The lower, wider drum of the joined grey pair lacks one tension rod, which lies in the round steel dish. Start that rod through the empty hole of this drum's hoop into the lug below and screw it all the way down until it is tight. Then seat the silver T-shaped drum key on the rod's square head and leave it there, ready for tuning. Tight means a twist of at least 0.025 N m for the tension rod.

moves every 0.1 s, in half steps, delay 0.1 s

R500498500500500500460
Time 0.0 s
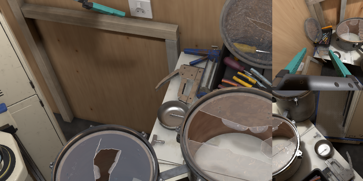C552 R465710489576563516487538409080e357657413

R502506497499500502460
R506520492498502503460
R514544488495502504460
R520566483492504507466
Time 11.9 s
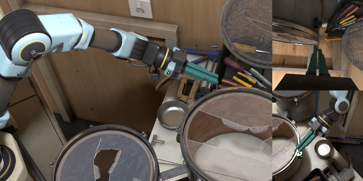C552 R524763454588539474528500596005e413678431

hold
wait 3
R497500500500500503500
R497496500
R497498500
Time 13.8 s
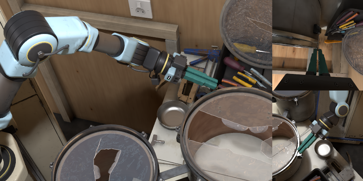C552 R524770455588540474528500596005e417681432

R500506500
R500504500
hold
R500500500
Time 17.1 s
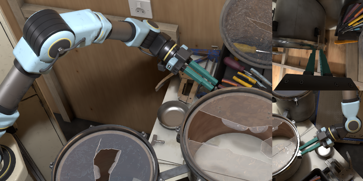C552 R521770456574540445559500580013e421689443

R472480521522510491500
R472480517536516485500
R474482515550520480500
R473484513557524477500
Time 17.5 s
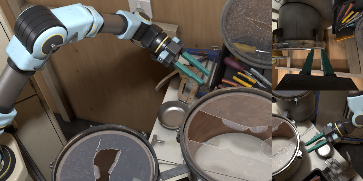C552 R515767461573545448565477572024e417684441

R472486507558526478500e471472486
R472490504557528480500
R469492502557530480500
R468494496557532480500
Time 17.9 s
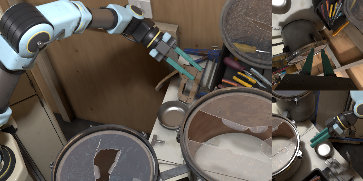C552 R509764463571554455570441539024e411678437

R468496493556534482500
R468500489556534485500
R467504488555536486500
R466506485554538488500
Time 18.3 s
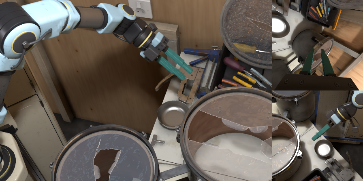C552 R502764461568563462565424491024e404673432

R465510484553540489500
R466514482552540491500
R467518481550542490500
R468522479549544491500
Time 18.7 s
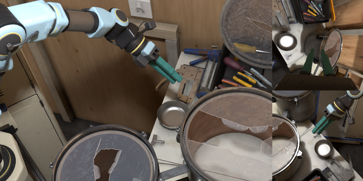C552 R494767457563571469548433444024e399669428

R467526481549544494500
R468528479548546496500
R469532477545546496500
R471538479545548496500
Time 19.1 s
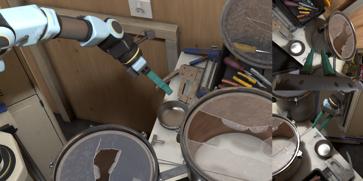C552 R488773453557578475519458411024e395667424

R471544479544550498500
R471556479540548500500
R473566480537544500500
R475578479527536500500
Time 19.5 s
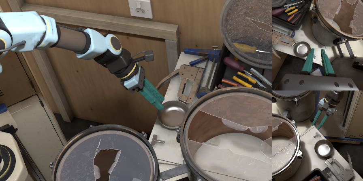C552 R481785448551584482483489402024e397667424

R479586482517524500500
R485592486509512502500
R490588490
R493568492
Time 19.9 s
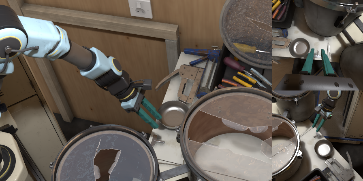C552 R477804445547587484468499405024e407674431

R495544496
R498518499501500498500e511510516
R498504499
hold
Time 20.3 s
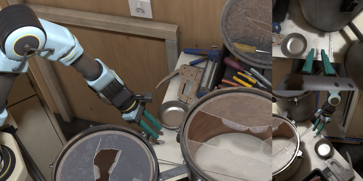C552 R477812444548586484468500405024e410677435

hold
R500498500
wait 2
R500506500500500500495
R501514498
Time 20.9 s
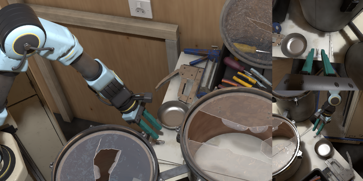C552 R477813444548586484468500405023e411677435

R504526498
R506536499
R506538499
R504538498
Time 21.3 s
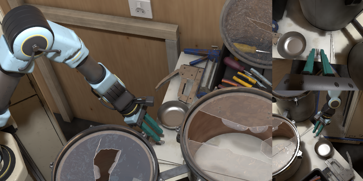C552 R478819444548586484468500405019e417682436

R504530498
R501522498
R500512500
R500506500
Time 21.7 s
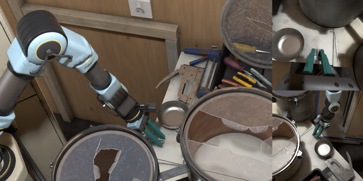C552 R478826444548586484468500405019e421686437

hold
hold
R498500499500498500481
hold
hold
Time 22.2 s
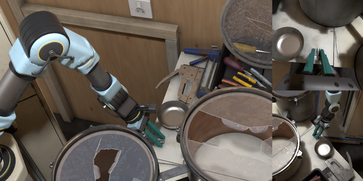C552 R478826444548586484469500405013e421686437

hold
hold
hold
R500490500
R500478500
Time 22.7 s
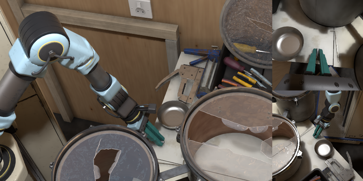C552 R478826444548586484469500405010e421686437

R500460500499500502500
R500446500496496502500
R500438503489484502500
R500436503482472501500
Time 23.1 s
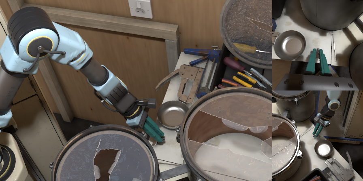C552 R478817444548586484472497404008e412679436

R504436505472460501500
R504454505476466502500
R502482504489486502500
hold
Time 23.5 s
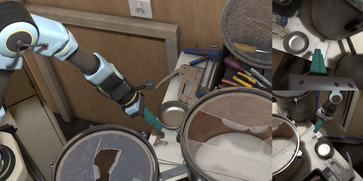C552 R479805445551584482495481402000e406674434

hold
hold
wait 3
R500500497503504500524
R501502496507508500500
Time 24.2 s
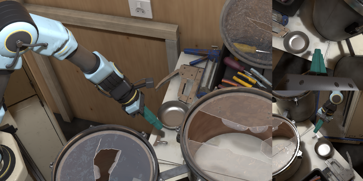C552 R479806445551584481495481402000e406675435

R500506493513516500500
R502510491517522498500
R502518491517524498500
R501524496517524498500
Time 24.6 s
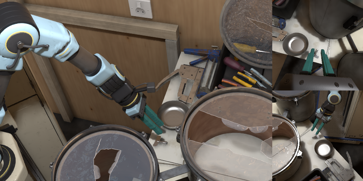C552 R480808444549585483481491402024e408676434

R500522497513518500500
R500516497508510499500
R500508497506504499500
R498504499502502501500
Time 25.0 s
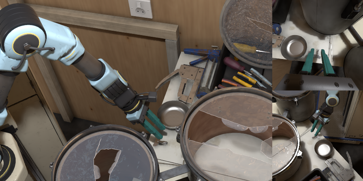C552 R480812443548586485470500405024e411677435

hold
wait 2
R500498500
hold
hold
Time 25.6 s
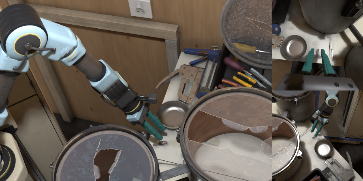C552 R480813443547587485470500405024e411678435

R500504500500502500495
R501514498
R501526498500506500500
R502534497501508498500
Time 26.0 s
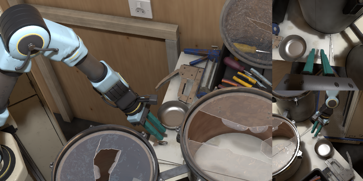C552 R480816443547587483467500406019e413680436

R502540497501508498500
R502538497500508500500
R503530500500506500500
R501520498
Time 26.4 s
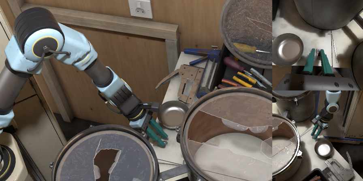C552 R481824443546587481462500407019e419685438

R498512499500502500500
R500506500
R500502500
hold
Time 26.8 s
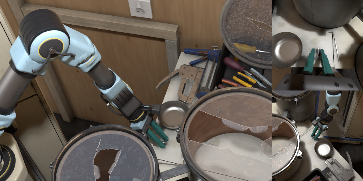C552 R481826443546587481461500408019e421687439

hold
R498500499500500500481
hold
hold
hold
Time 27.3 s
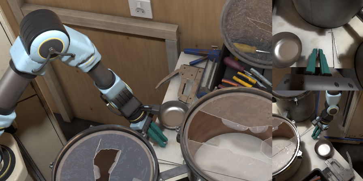C552 R481826442546587480461500408010e421687439

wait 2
R500490500
R500478500
R500460500500498500500
R500446500497494500500
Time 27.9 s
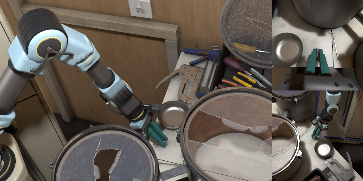C552 R481823443546587481461500408010e418684438

R499438502489484502500
R499436504480472503500
R504436508472460504500
R508436509465450507500
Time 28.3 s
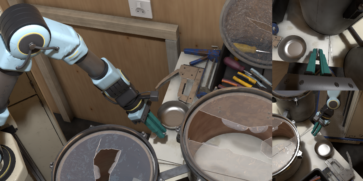C552 R481810443548585479477489403010e409676435

R510438510462448507500
R513440512462448507500
R519442514461448509500
R524442515460450510500
